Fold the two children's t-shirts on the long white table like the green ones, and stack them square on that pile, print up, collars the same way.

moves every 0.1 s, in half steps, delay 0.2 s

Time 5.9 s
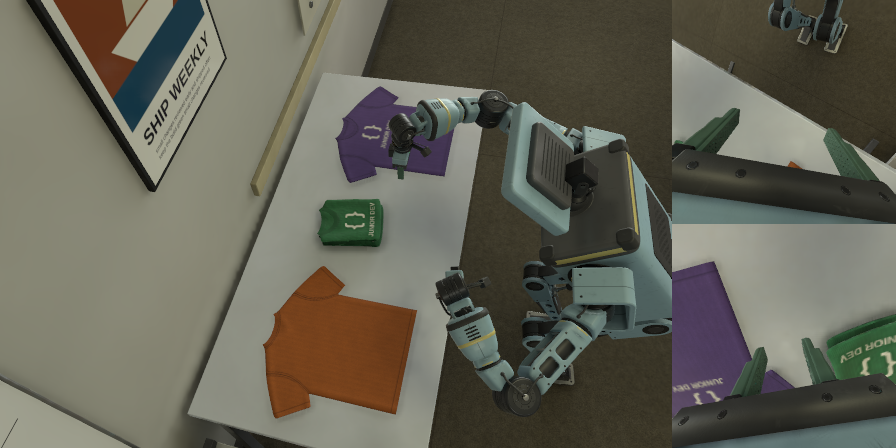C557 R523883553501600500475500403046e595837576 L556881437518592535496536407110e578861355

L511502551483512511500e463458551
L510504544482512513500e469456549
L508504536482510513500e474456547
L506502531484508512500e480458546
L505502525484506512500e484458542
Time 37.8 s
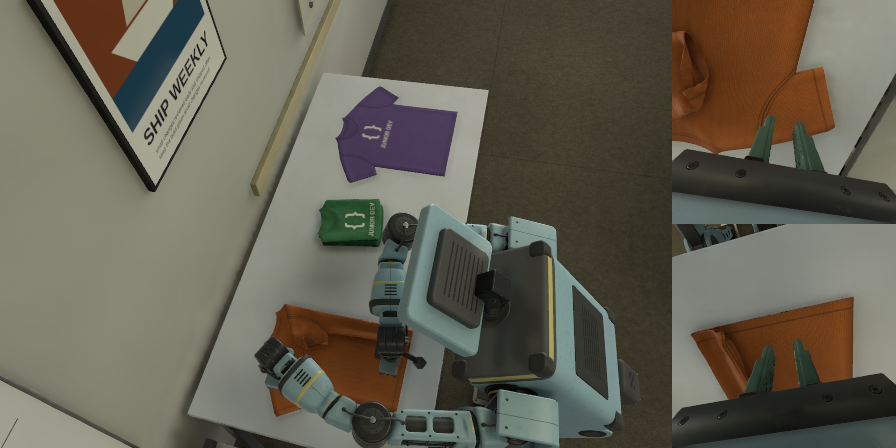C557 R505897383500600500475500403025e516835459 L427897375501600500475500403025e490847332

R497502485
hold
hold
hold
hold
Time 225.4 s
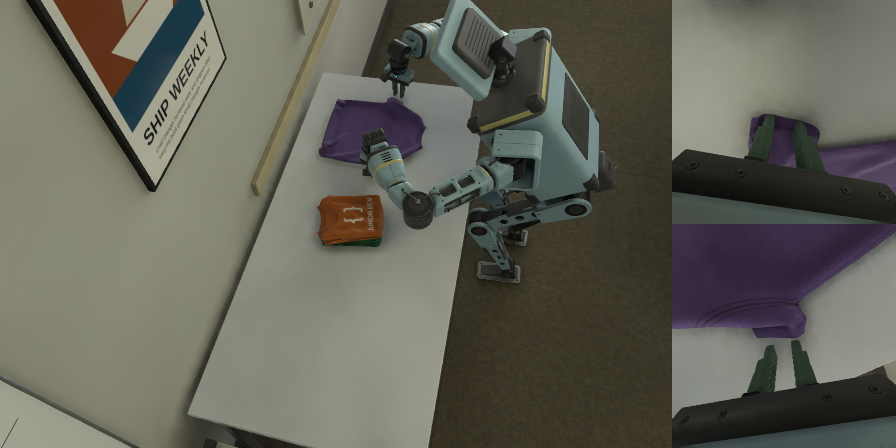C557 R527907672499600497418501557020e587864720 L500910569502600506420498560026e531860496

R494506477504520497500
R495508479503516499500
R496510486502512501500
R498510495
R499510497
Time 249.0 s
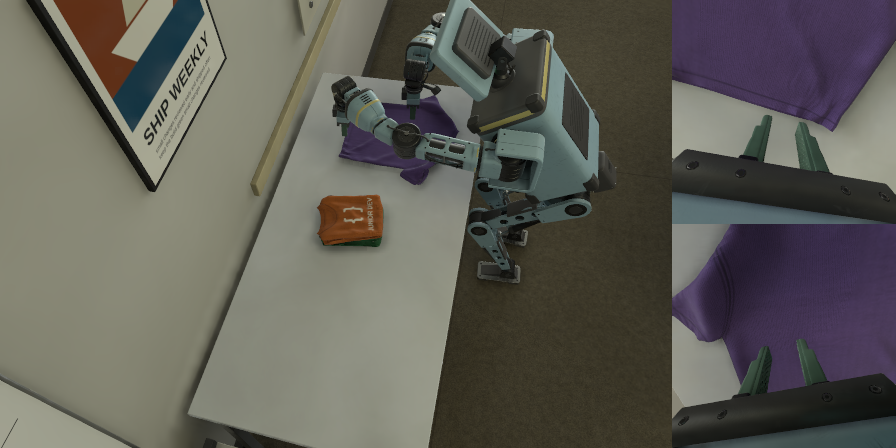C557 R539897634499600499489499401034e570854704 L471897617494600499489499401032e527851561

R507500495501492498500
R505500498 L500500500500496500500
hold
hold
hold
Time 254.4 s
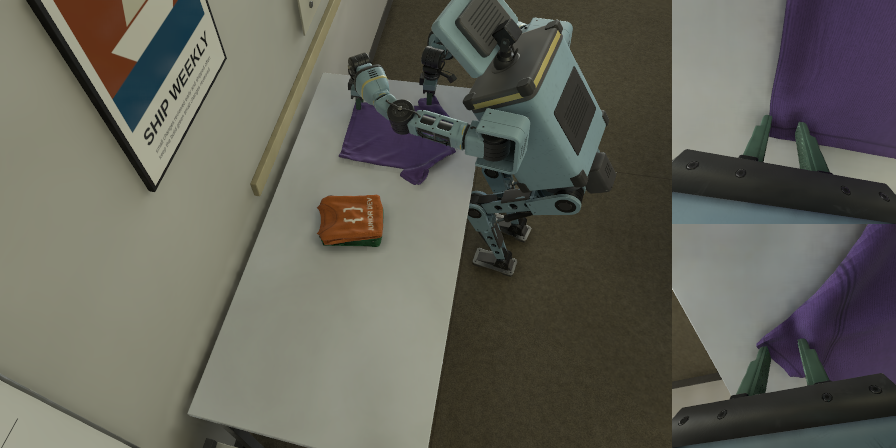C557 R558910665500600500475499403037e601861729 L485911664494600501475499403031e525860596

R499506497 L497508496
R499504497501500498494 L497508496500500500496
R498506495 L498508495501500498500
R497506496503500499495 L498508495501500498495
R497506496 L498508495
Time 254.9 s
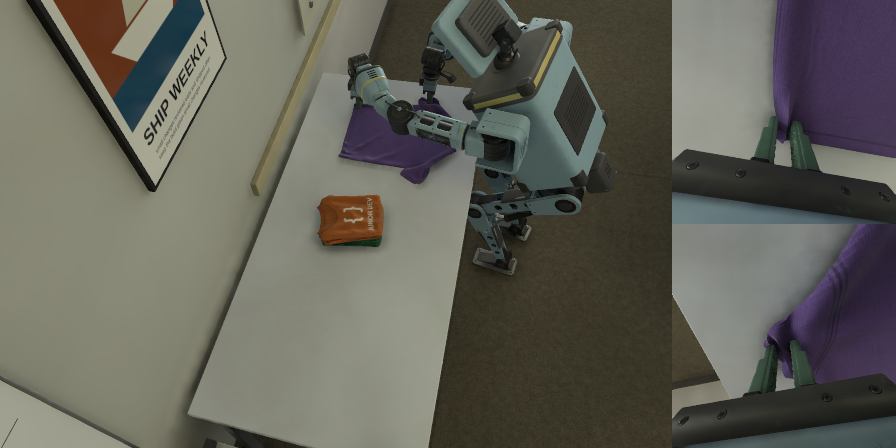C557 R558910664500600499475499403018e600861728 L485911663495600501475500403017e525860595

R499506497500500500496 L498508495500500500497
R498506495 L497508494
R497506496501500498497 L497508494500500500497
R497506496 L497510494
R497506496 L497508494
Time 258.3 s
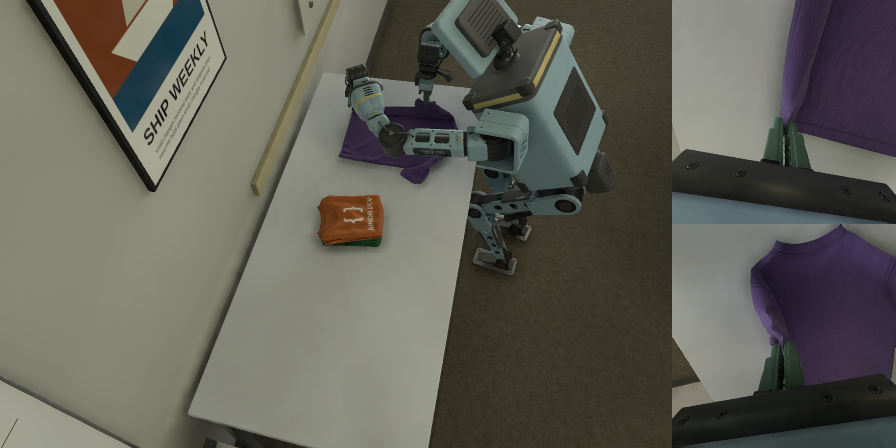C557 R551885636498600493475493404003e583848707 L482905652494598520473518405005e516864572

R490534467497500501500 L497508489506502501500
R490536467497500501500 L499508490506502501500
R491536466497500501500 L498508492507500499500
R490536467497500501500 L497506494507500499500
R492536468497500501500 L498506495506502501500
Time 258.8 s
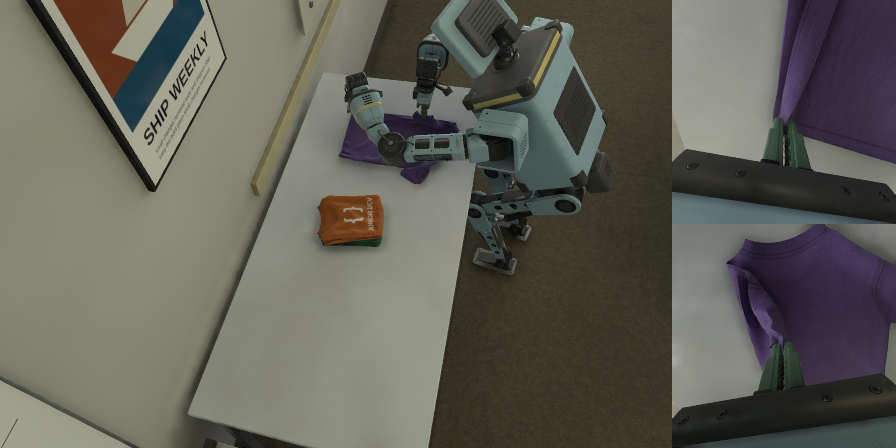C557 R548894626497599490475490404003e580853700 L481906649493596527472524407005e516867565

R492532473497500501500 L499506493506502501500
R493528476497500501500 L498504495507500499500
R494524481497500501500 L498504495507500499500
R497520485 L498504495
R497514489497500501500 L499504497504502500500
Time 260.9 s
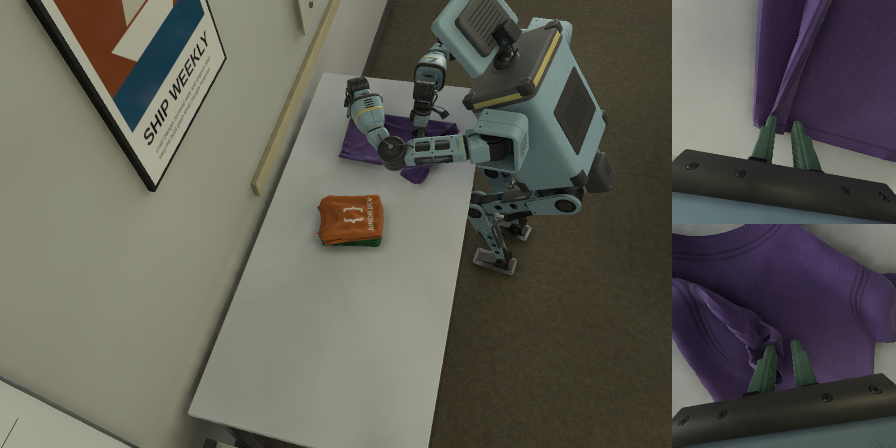C557 R544907610496599483475483405020e576862688 L479908642487597521472517405021e515866561

R493498471495500502500 L491500470489498503500
R493500476494500503500 L491500470490498501500
R493498480494500503500 L493498471492498502503
R495494484495500502500 L495494472493500501500
R496488486495500502500 L495488475494500499500
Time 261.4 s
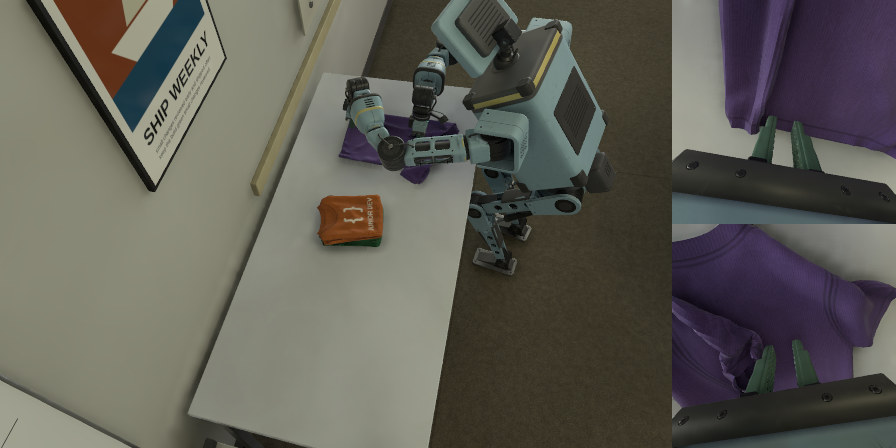C557 R542907602494597478475478406023e575863683 L477908635484598510474505404021e515864559

R495484493495500502500 L499484477
R496482495497500501503 L499482477496498500500
R496484500 L499482477496498498500
R495486502 L501484478497500496503
R493486505502500501500 L502486476
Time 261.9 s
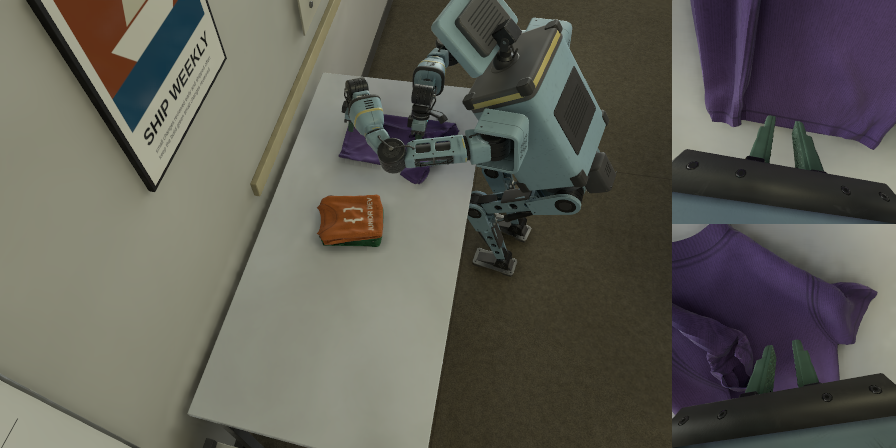C557 R540904599493596474476473407024e575862682 L477904628484599504475500403024e515862555

R493486505504500502500 L502486476499500497500
R491488504 L503486477
R490490506502500501503 L503486477499500497500
R491490509502500501500 L502486479499500497500
R493490510501500503500 L503488481499500497503
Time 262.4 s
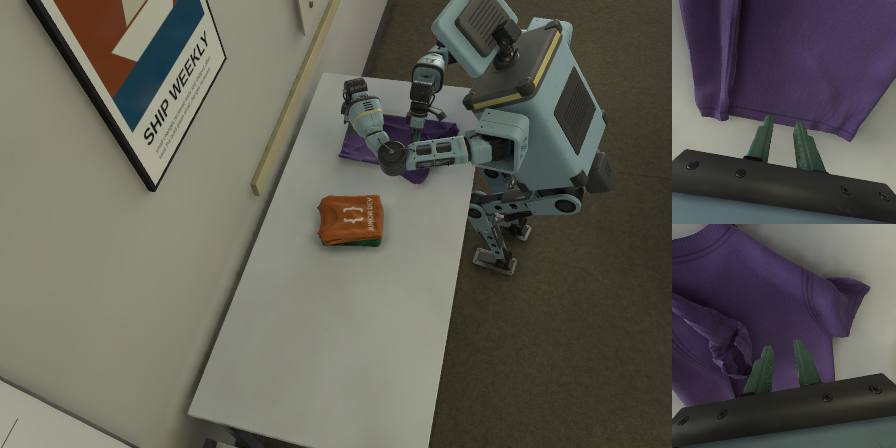C557 R538900600492597476476474406028e574859682 L477900621487599503475500403027e515861549

R493492508502500501500 L502490483499500497500
R493494508502500501500 L503492486e499490488
R494496506 L503496490
R497498505 L502498492
R498500504
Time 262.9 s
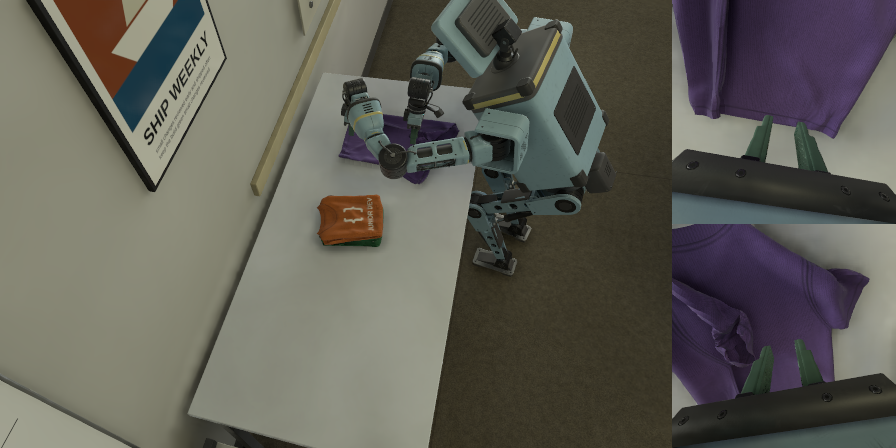C557 R536898602491597477476475406029e574857682 L478897616489599503475500403030e515859546

hold
hold
hold
R503500504503500499500 L501498498498500499500
R507498508503500499497 L503498495
R511498513503500499500 L502500492
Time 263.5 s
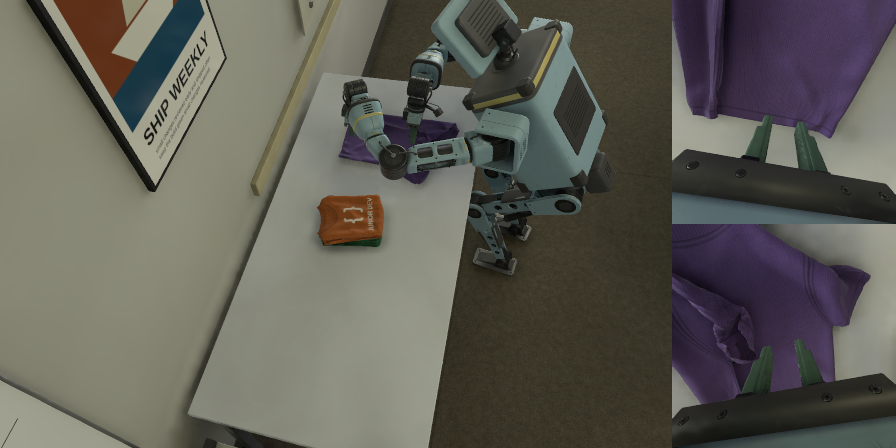C557 R536897603490597477476475406029e574857683 L478897615489599503475500403030e515859545

R514498517505502498496 L504500488501500498500
R517498523506500497500 L505498487
R521498528506500497496 L505498482499500497500
R523498533506500497500 L506500481
R526498537509500496496 L507500479499500497503
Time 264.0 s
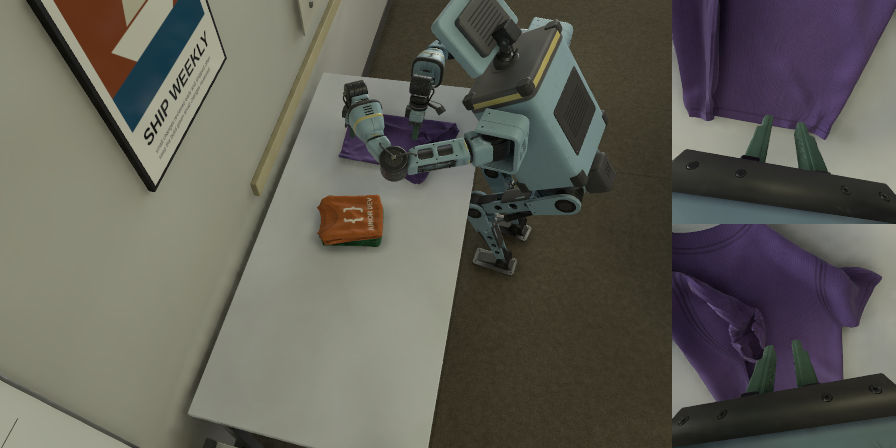C557 R539897607492598481476480405022e575856685 L479896613490599503475500403030e515859543

R527500542512500495500 L508500477
R528504545512500495497 L508498477
R527510547513500493500 L507498479498500499500
R526516548513500493500 L507498479
R520522538515500494500 L507500479
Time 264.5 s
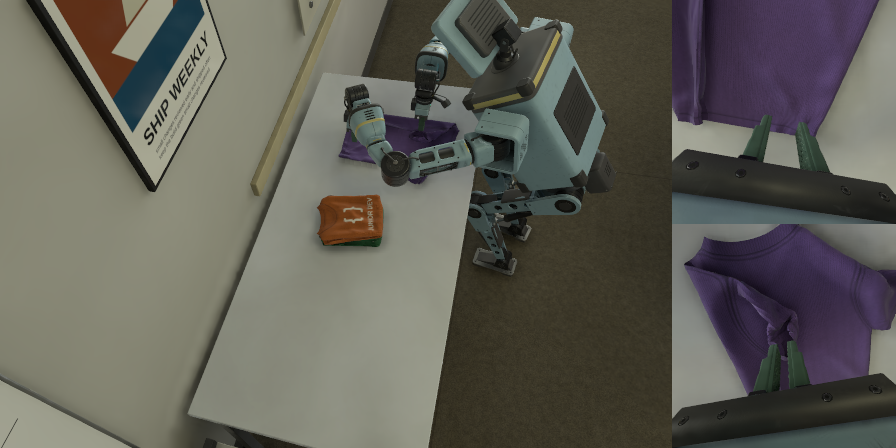C557 R546897617495599490475489404011e577855693 L481896607492600502475500403033e516859538

R513526525512502495500 L508498477499500497500
R505532507506500497500 L509498475
R500538496501500498503 L509498475
R494528474496500500500 L507498474
R487512457492500502496 L508498473499500497500
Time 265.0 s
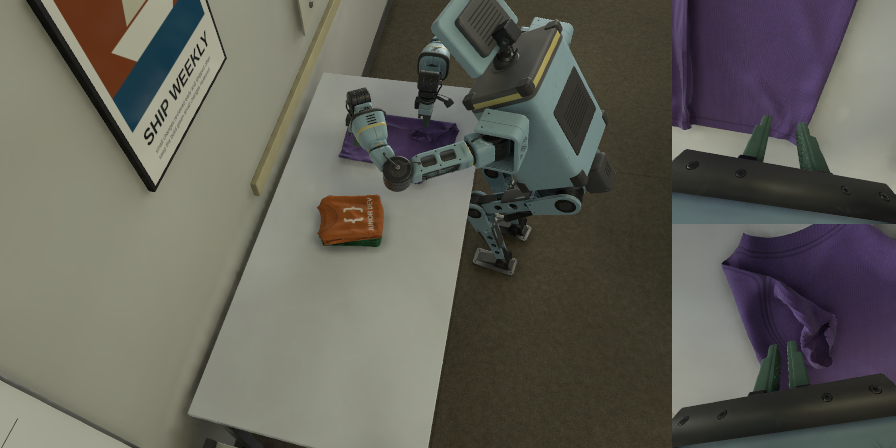C557 R550903626500600500474500403011e578856696 L484895601493600501475500403033e517859532

R486504449491500504500 L508500473
R486502449489500503500 L509500475
R485502451489500503500 L509498475
R485502451488500505500 L509498475499500497503
R486500449486500504500 L510498473
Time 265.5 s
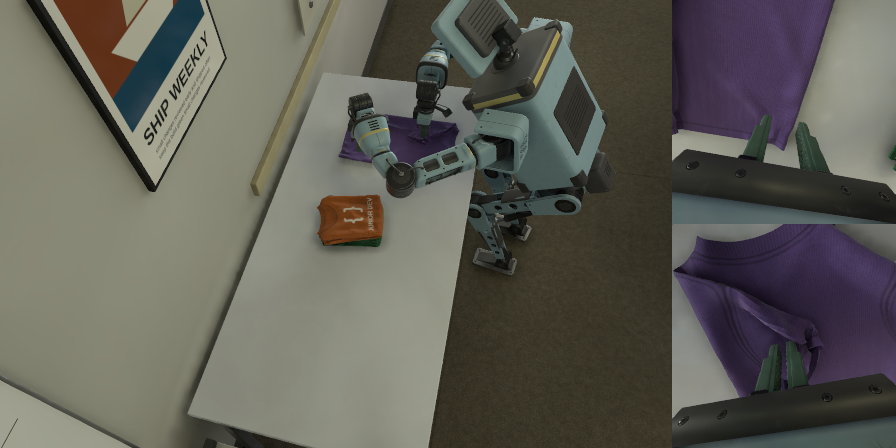C557 R547907614498600492474492404008e576860688 L486895594494600501475500403033e520860524

R485496448484500505500 L510498473
R481486460485500506505 L508498473
R479476475490500506506 L508498473499500497500
R476468489495500504500 L508498477e510490478
R474466502498500504503 L507498479
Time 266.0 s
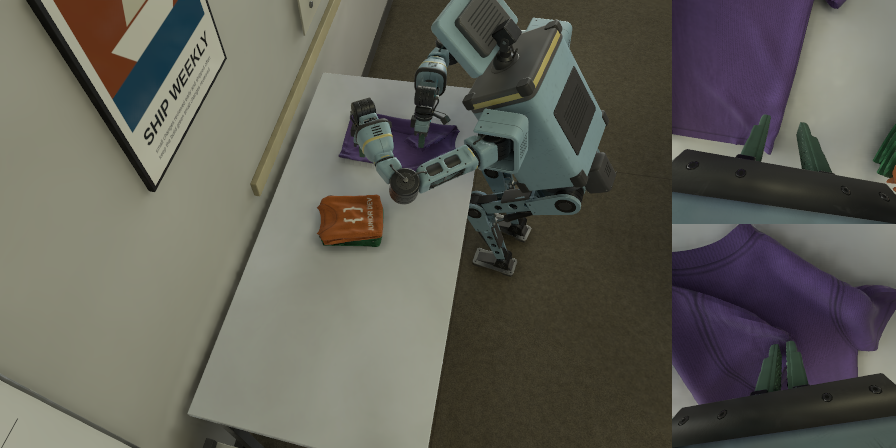C557 R543906602494598481475480405012e575862683 L489894587496600501475500403036e522859519

R475470509501500503500 L507498483
R479476514504500502500 L506500485
R482480516 L504500488
R485486515502500501500 L503500490
R488490514 L501500494
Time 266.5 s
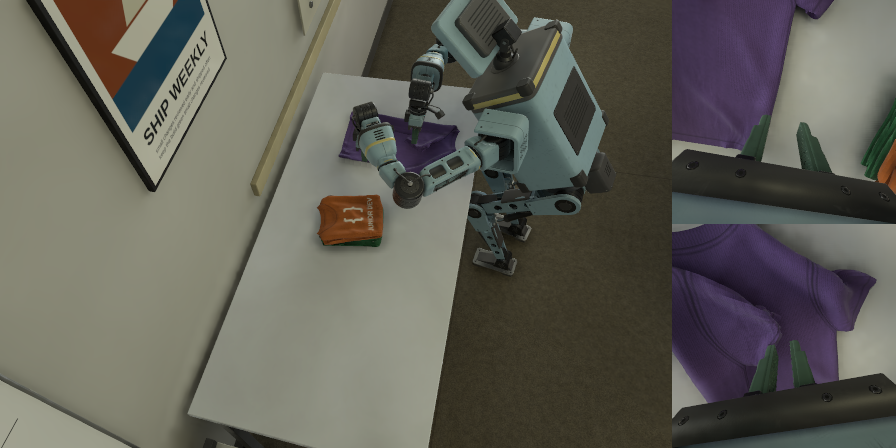C557 R537898603491598480476478405017e574857682 L491894581497600501475500403036e525858513

R492494511503500499503 L500500496
R494496506
hold
hold
hold
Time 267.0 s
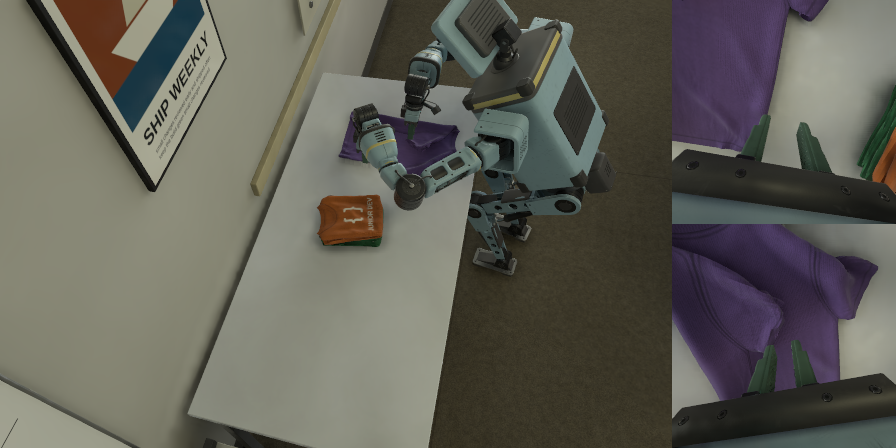C557 R534896606492598481476480405020e574855682 L491894580497600501475500403036e526858513

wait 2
R493500508 L511498492499500497500
R481498519501500503503 L525498484
R467496532 L539500474
R457494542504500502500 L552500467
R454494548504500502500 L561500467
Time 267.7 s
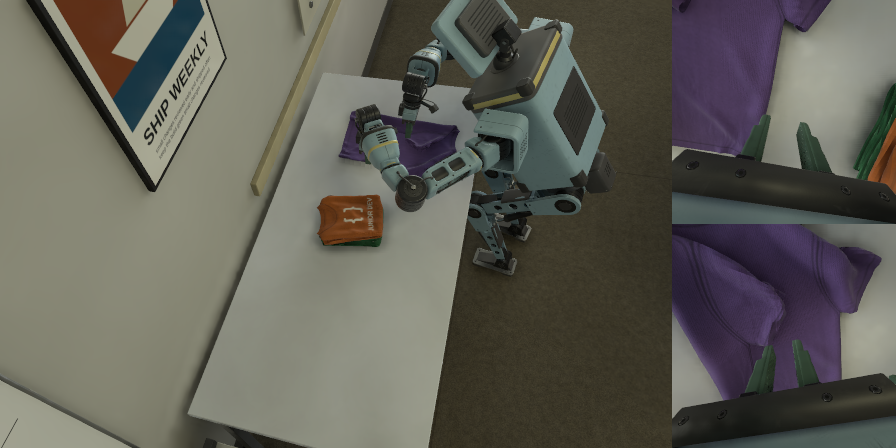C557 R530895609490598482476480405023e574855683 L496894577498600500475500403036e528858509

R451496549504500502504 L565500469499500497500
R451496549504500505500 L565500476
R451498549504500505500 L565502481499500497500
R451498549504500505500 L566504483
R451498549505500503504 L568506484499500497500
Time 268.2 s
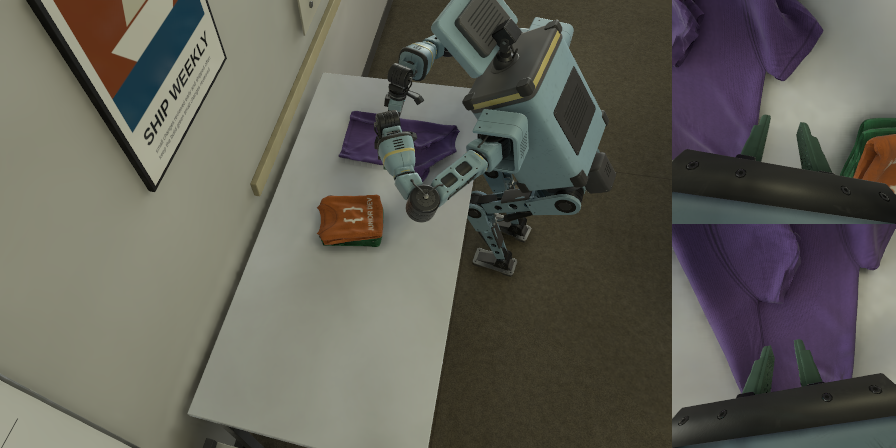C557 R518894621488598485476482404027e575853685 L512894570498600500475500403036e535857500

R453498545505500503500 L569510485
R456500544504500505500 L564510487499502497500
R466500534 L550508491
R477500522503502504500 L532506495499500497500
R488500509 L515504497
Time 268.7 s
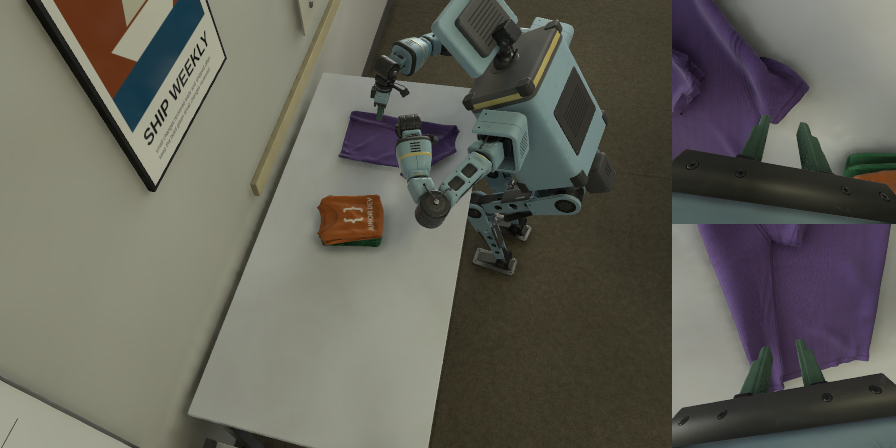C557 R505894633485598489477485404031e575851684 L529895567500600500474500403036e542855493

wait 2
L500500500
hold
R503500504 L501500503 B500500501
R502500508 L499500506 B500501503
R504500514500502500500 L499500511500502500500 B500502505
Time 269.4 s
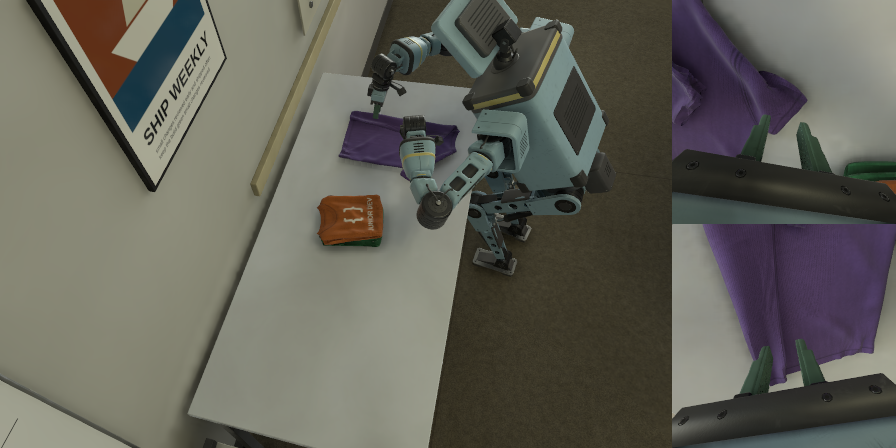C557 R503894635484598490476486404031e575851684 L533896567501600499474500403036e543855492

R505500516 L499500515 B500503507
R508500523500504500500 L498500520500504500500 B500503508
R510500528 L499500522500506500500e480496521 B500503510
R510500533500504500500 L499500527e477498522 B500504512
R512500536500506500500 L499498531502504501500 B500505514
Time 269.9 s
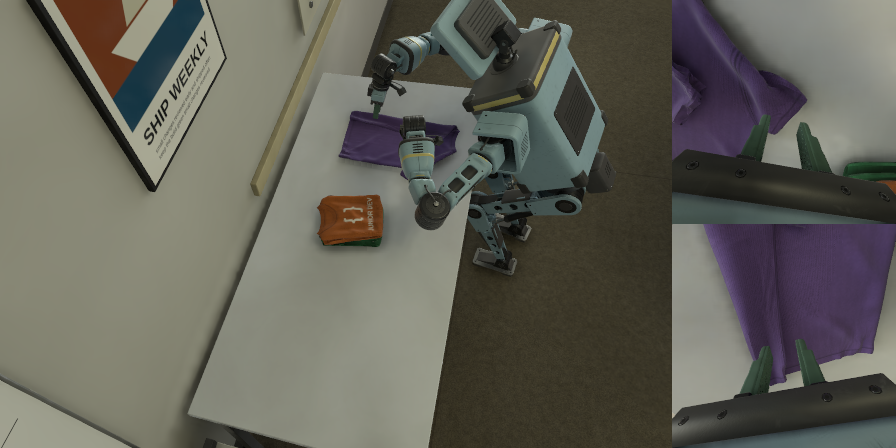C557 R503894635484598490477486404031e573851686 L532896567501600499474500403036e541856492

R513500539501508498500 L498500533500506500500 B500505515
R515498544500508500500 L499500536500508500500 B500506517
R515500547498506499500 L499500540500508500500 B500506518
R516500550498506499500 L500500543500508500500 B500507519
R519500553500508500500 L499500545500508500500 B500507520
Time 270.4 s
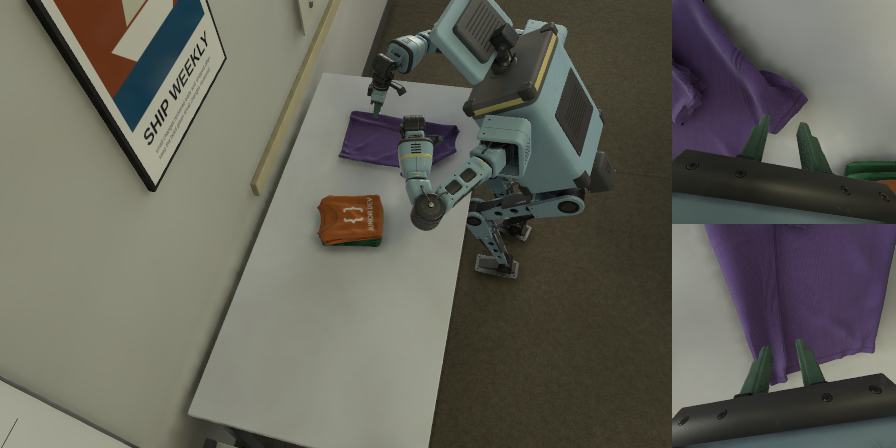C557 R503894635484598490476486404031e570852689 L532896567501600499474500403036e538857492

R520500556500510500500 L500500546500508500500 B500507522
R521500557500510500500 L501500548500510500500 B500508523
R520500559501510498500 L499500552500510500500 B500508523
R520500559501508498500 L497500551502508501500 B500508523
R521500562500508500500 L497500551502508501500 B500508524
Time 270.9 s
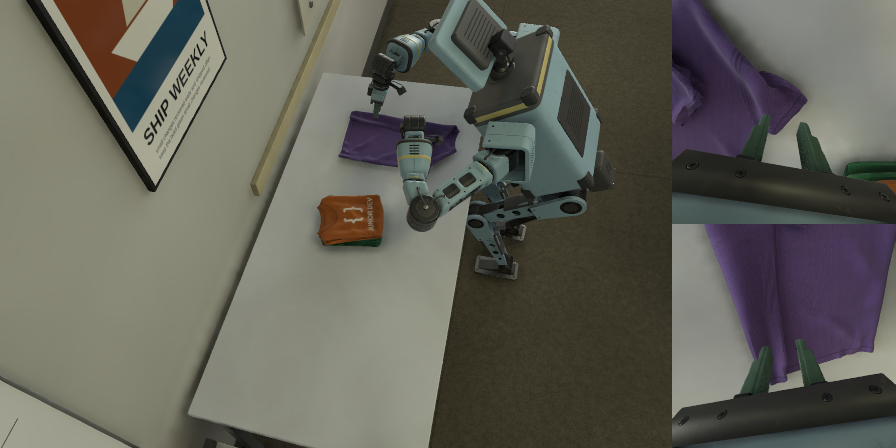C557 R503894635484598489476486404031e565853694 L533896567501600499474499403036e534860493

R523500562500510500500 L499498552500510500500 B500508524
R523500562500510500500 L498498554500510500500 B500508524
R521500562500510500500 L498500554500510500500 B500509524
R521500562500510500500 L499502552500510500500 B500509524
R520500559500510500500 L500500550500510500500 B500508523
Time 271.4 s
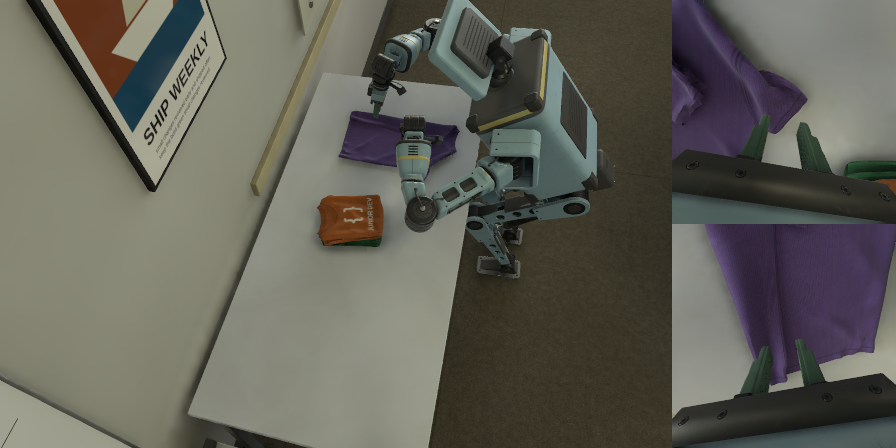C557 R503894636484598490476486404031e562854697 L532896567501600500474500403036e533861493

R520500559498508499500 L500500550500510500500e479494548 B500507523
R520500559499508497500 L498500549500508500500 B500507522
R521500554501508498500 L499500547502508501500 B500507521
R518502551500508500500 L500500543502508501500 B500507520
R516500550500508500500 L499500540500508500500 B500507519
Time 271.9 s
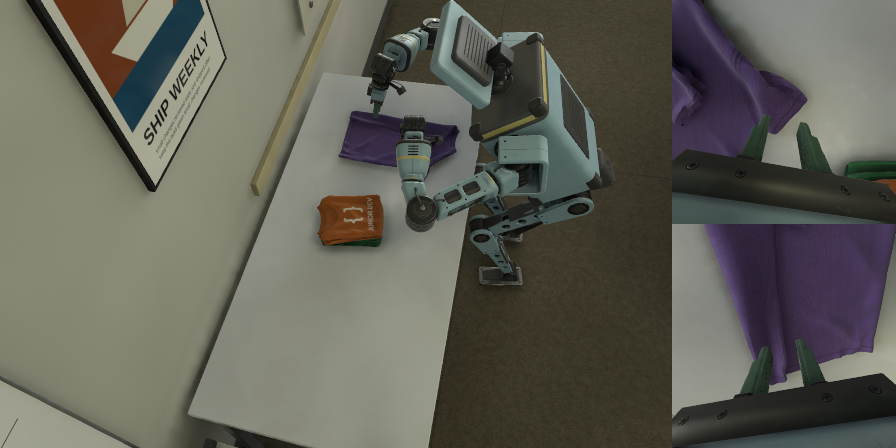C557 R503894636485598489476486404031e560855699 L532896567501600499474500403036e534860493

R515500547500508500500 L500500538500508500500 B500507518
R514500542500506500500 L499500536500506500500 B500506517
R514500537500506500500 L500500534500506500500 B500505515
R511500533500506500500 L500498530500506500500 B500504513
R511500531 L500498525 B500504512
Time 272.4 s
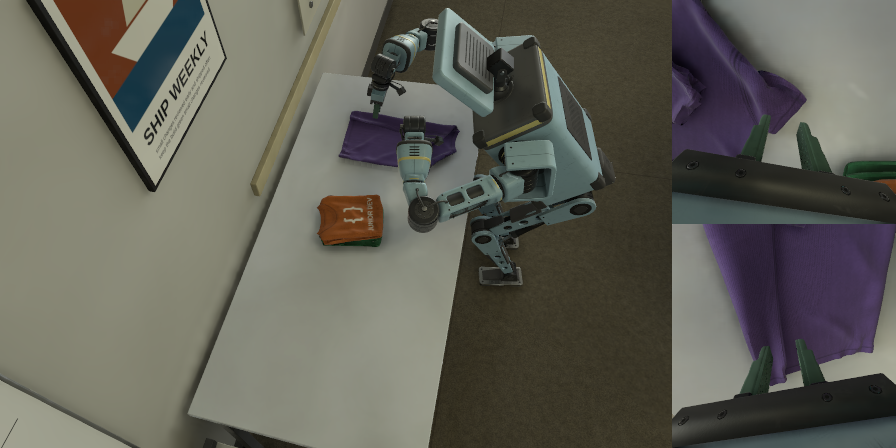C557 R503894635484598489477486404031e559856699 L532896566501600500474500403036e535860492

R509500525500504500500 L498500521500504500500 B500503510
R507500520 L498500517 B500503508
R505500516 L500500513500502500500 B500502506
R503500511501502498500 L500500509 B500502504
R502500505 B500501502
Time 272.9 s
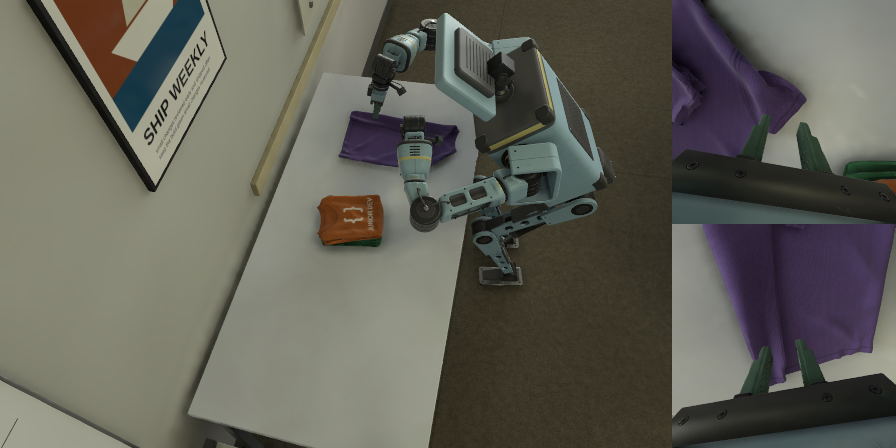C557 R503894635484598489477486404031e559856699 L532896566501600499474500403036e537860492

hold
hold
R494500494
R485500485501500498500 L500502500e500486496
R475500475 L501504498e501480494
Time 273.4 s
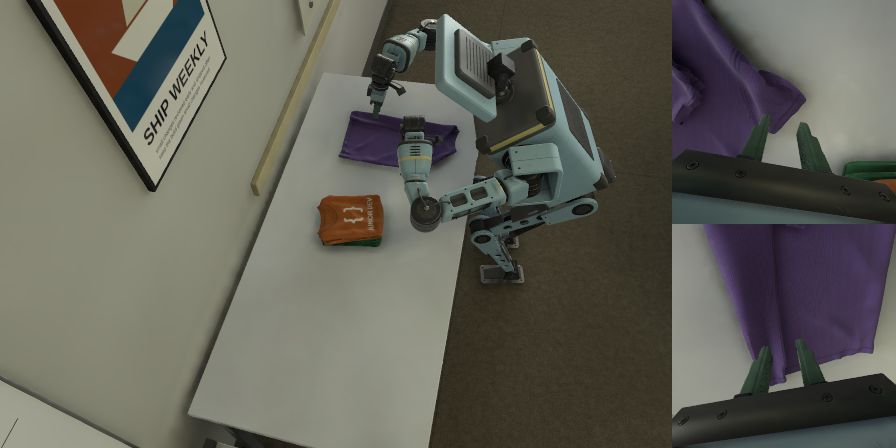C557 R503894635485598490476486404031e559856699 L532896566501600499475500403036e537860492

R465498468504500497500 L501504498e501482494
R459498462504500497500 L503506499e501486494
R455500457504500497500 L501506498e501488494
R453500456504500497500 L501506498502500501500e502494492
R454500455502500496500 L502504501
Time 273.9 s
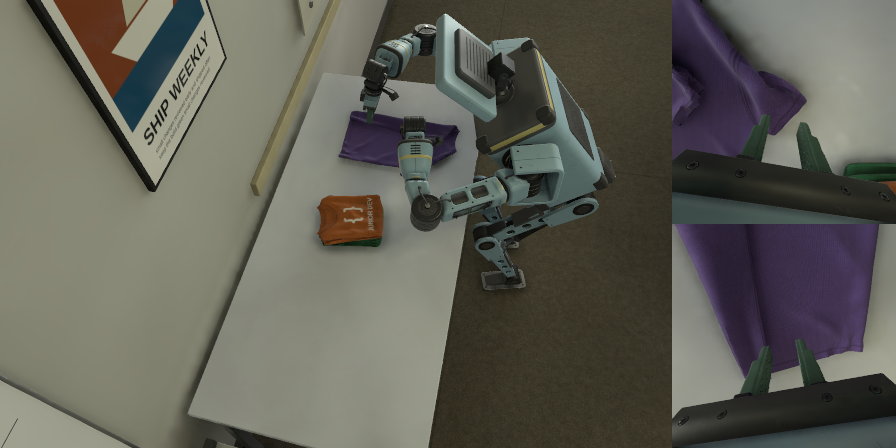C557 R496894628487599491476488404031e551855690 L533897566501600499475500403036e537856491

R454500455502502496500 L502504501
R454502455504500497500 L502506501
R453504452506500497500 L501506498
R451506451506500497500 L501506498
R454510455506500497500 L501506498
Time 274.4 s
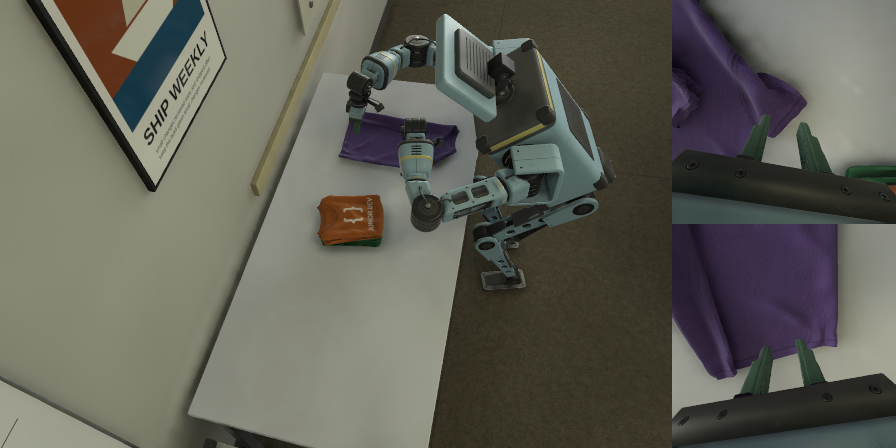C557 R482894614491599495476493403031e540852667 L533899566500600500475500403036e537856490

R458516459505502496500 L502508501
R466522466504502497500 L502510501
R475526475504500500500 L503512499
R484526484 L503512499
R490522490502500501500 L503512499
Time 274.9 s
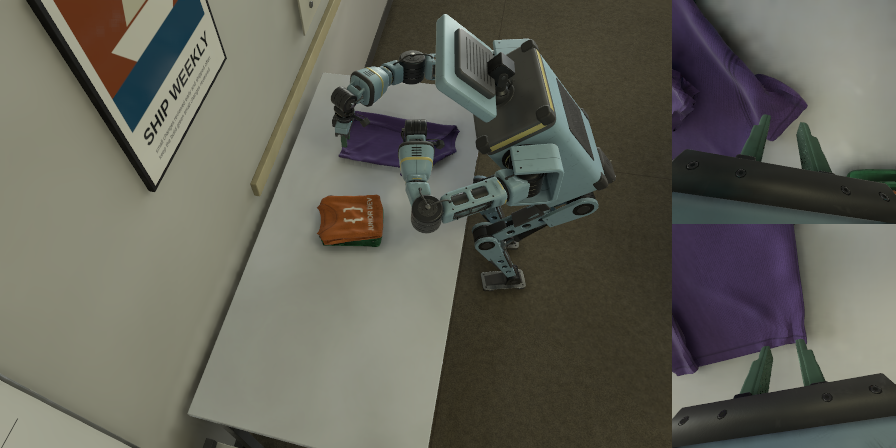C557 R471898603495600500475499403031e537851645 L533901566500600500475500403036e537858490

R495514497
hold
hold
hold
R500508500 L500508500
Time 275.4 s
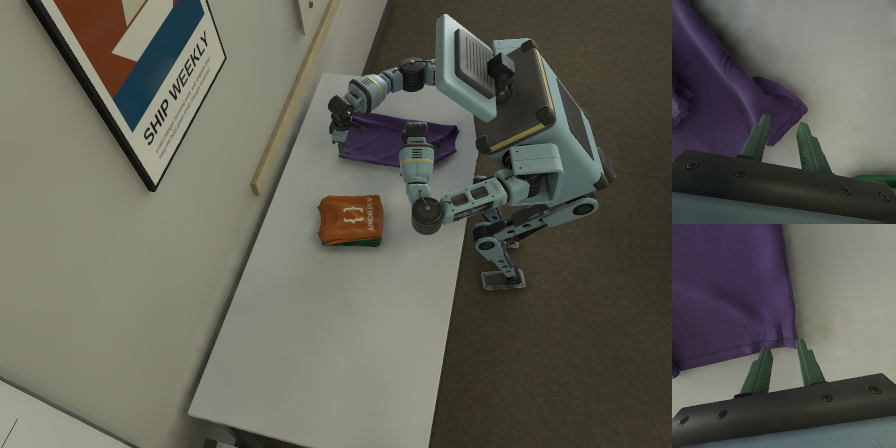C557 R469902601495600501475500403031e537853641 L534903566500600500475500403036e537859490

R503516499 L500514500
R503522499 L500520500
R503522499 L500522500
R503520499 L502520501
R502518501501500498500 L499516502
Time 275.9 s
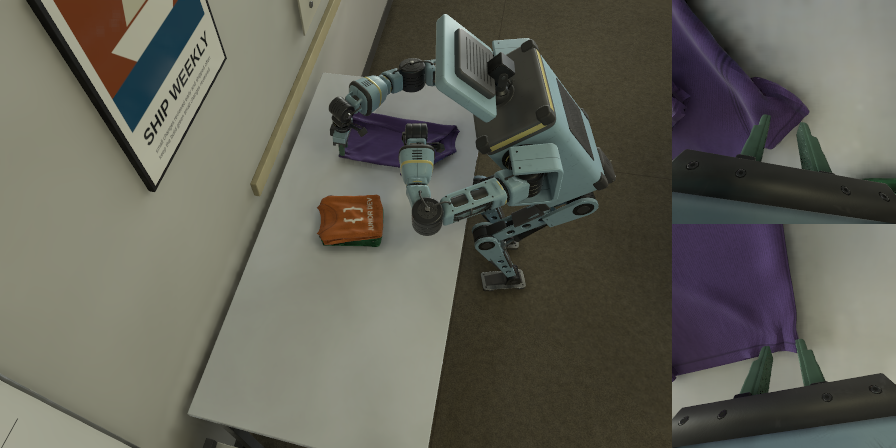C557 R470905601495600501475500403031e537854642 L534905566500600500475500403036e538860489

R500512500 L499510502
L500504500
hold
hold
hold
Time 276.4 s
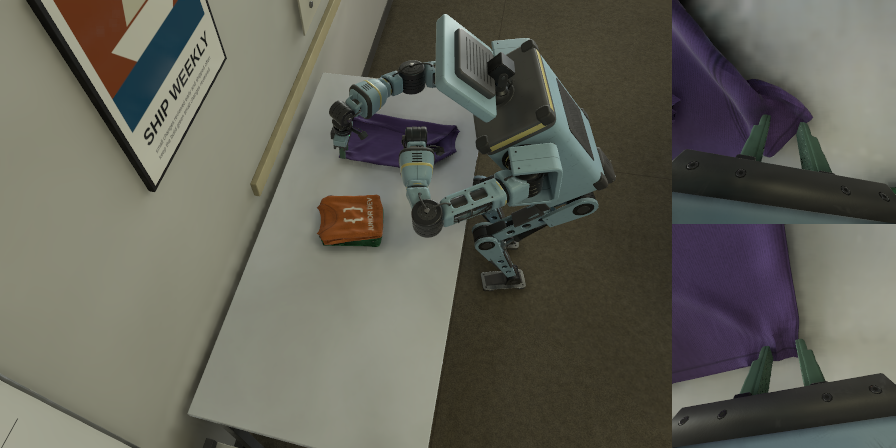C557 R470909601495600501475500403031e537856642 L534909566500600500475500403036e538862489

R500502500 L500502500
R500504500 L500504500
R500506500 L500506500
R500506500 L500506500
R500506500 L500506500
R500506500 L500506500
R499506502 L500508500
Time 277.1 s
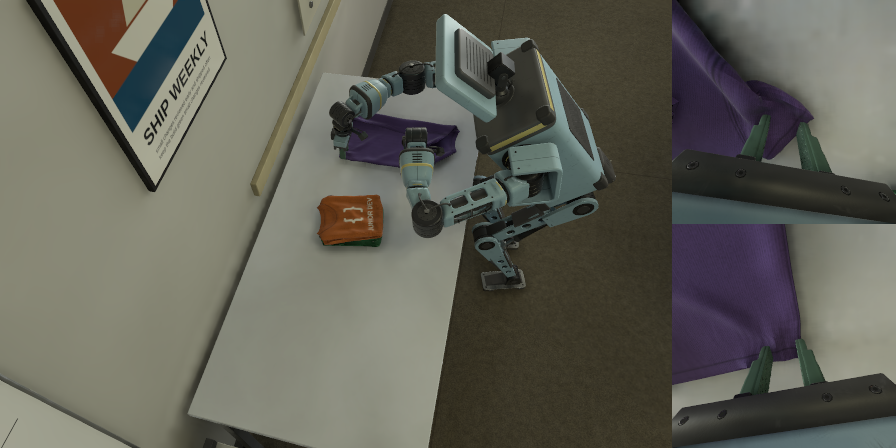C557 R470910601495600501475500403031e537857642 L534910566500600500475500403036e538863489

R499508502
hold
R499506502500500500494 L500506500500500500493
L499506502
R501508503500500500496 L501506503500500500495
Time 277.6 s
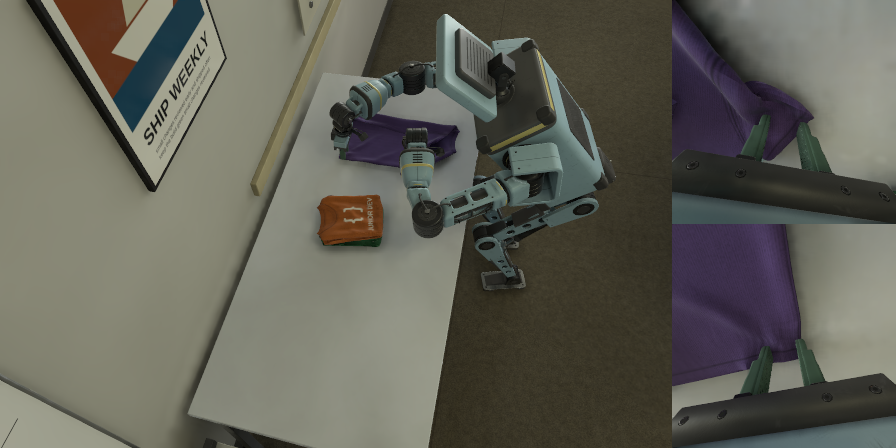C557 R470911601495600502475500403029e537857642 L534910566500600500475500403035e538863489

R500508504 L502506505
R500506504500500500495 L502506505500500500495
R501506507 L502506505
R502508505500500500496 L502506505500500500494
R502508505 L502506505
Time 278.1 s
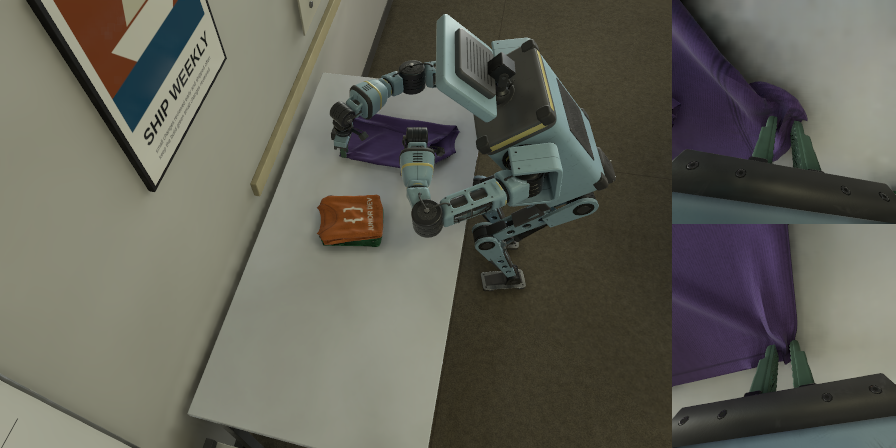C557 R470911602495600502475500403016e537857643 L534910567499600500475500403020e538863490

R502508505500500500496 L502506505498500499496
R501508507 L502506505
R501508507500500500497 L502506505501500498497
R501508507 L502506505
L502506505500500500495
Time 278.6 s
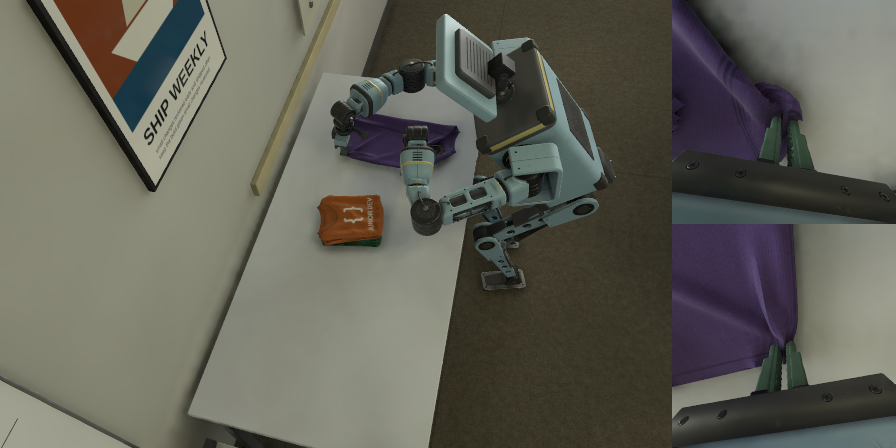C557 R471911603495600501475500403008e537857645 L535910568499600499475499403010e537863492

R502508505501500498500 L502506505
R501508507 L502506505
hold
hold
hold
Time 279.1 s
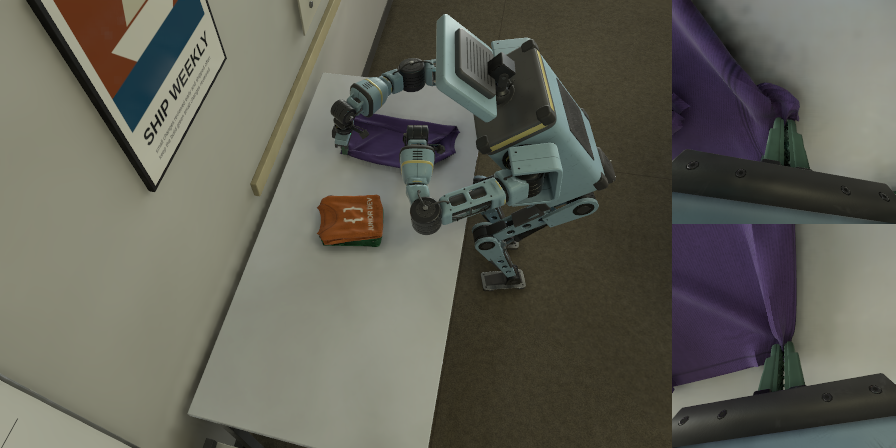C557 R471911604495600501475500403004e537857646 L535910569499600500475500403003e537863493

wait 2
R500506504500500500500 L501502503
R500504504 L502496505
R502502505497500501500 L502488508501500498500
R502498505 L504480509
R501496507496500503500 L504474514
R502492505496500503500 L505470516503500499500
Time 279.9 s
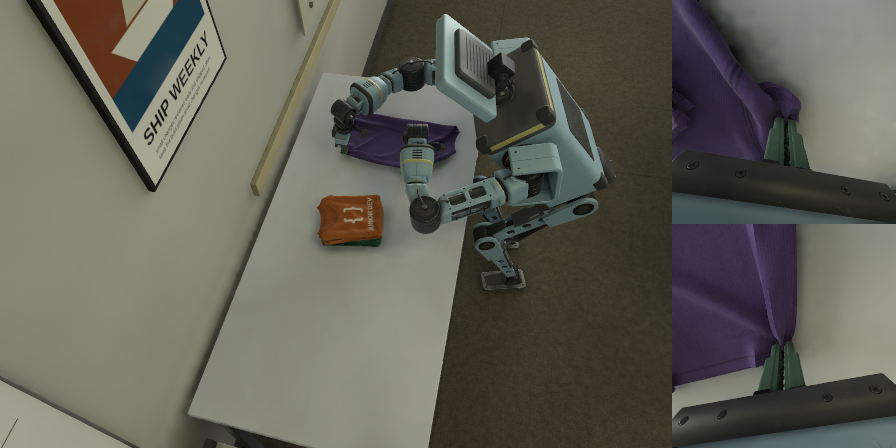C557 R471910605495600501475499403004e537857648 L535909570500600500475500403003e537863494

R502490508496500503500 L506466519
R502488508496500503500 L506464522
R504488509495500502500 L508464527501500498500
R503488511495500502500 L509466530
R503490511495500504500 L508466532503500499500
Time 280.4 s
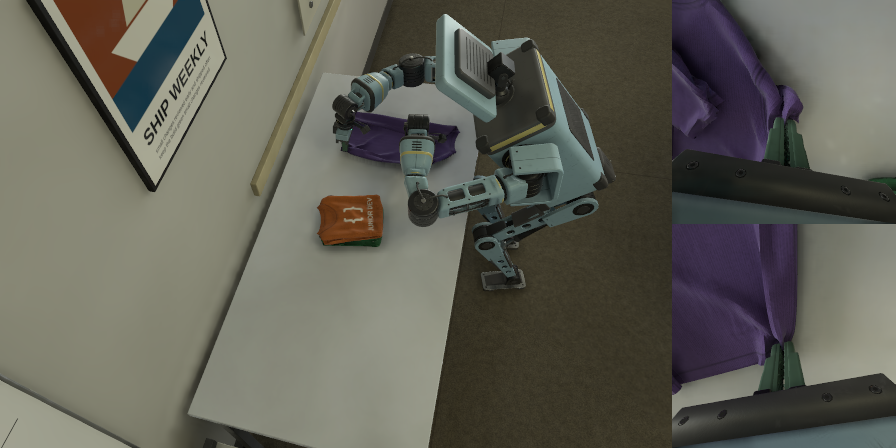C557 R471908607492600498475496403003e538857653 L536901575500600502475502403003e535859498

R501490510495500504500 L510466533
R501490510496500503500 L510466533e496460532
R503490511496498503500 L510468533502500501500e498448524
R503490511494498503500 L510470533503500499500e500460530
R504492514493500505500 L510472535e500476534
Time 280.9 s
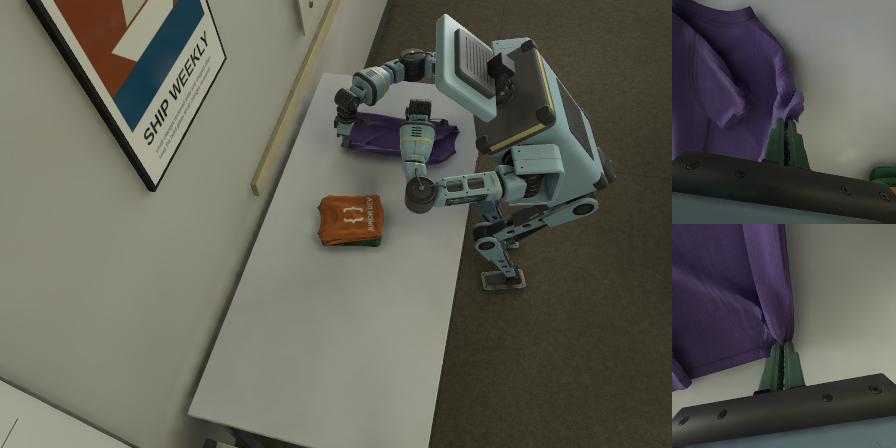C557 R472905609490599493475491404003e539857659 L539891584501600503475503403003e533852507

R503494515493500505500 L510478540503500499500
R504496518490498506500 L512488541505500498500
R505500516490498506500 L512504541505500498500
R505506516493500505500 L511522538
R503508515493500505500 L511530538503500499500
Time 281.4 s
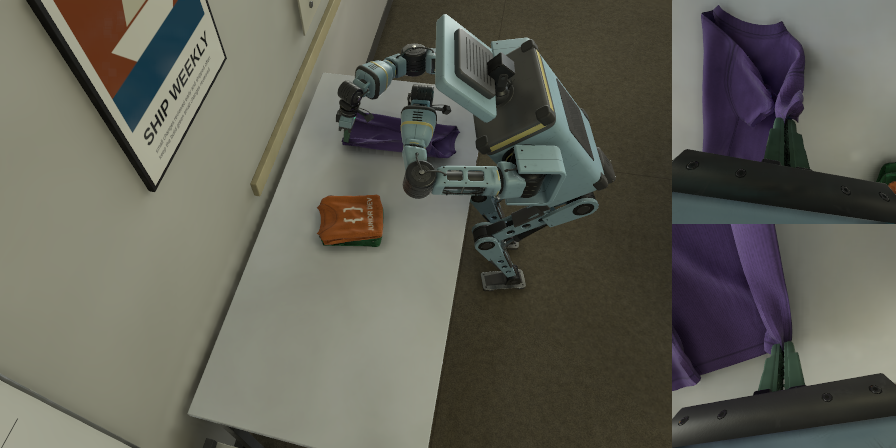C557 R473903613485598486477483404003e541858668 L541885594502600506475506403003e533845516

R503510515493498505500 L510532535
R503510515494498503500 L509532534504500500500
R504508514494500503500 L510532533
R504508514495500504500 L510532533503500499500
R504508514495498504500 L510532533503500499500
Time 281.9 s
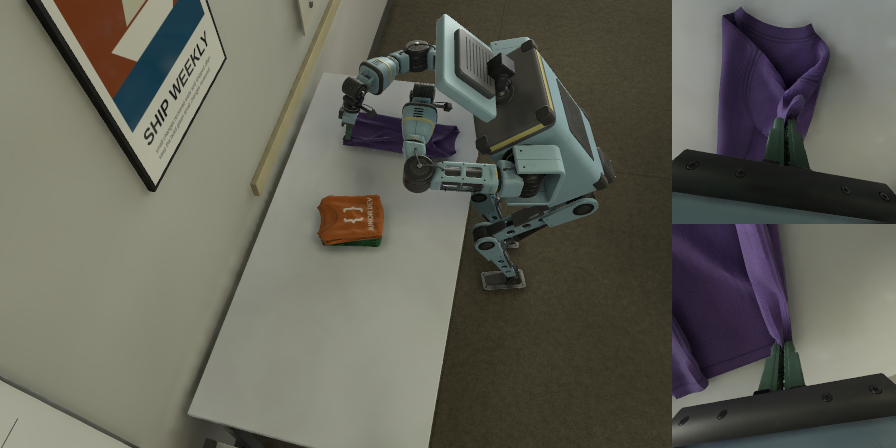C557 R474905618481596479479475406003e545862677 L544893605502600509475509404003e533851525

R502508513494498503500 L509530530503500499500
R501506510494500503500 L507526524503500499500
R502506508495500504500 L505520521503500499500
R503504506495498504500 L505518516503500499500
R501504507 L505514512
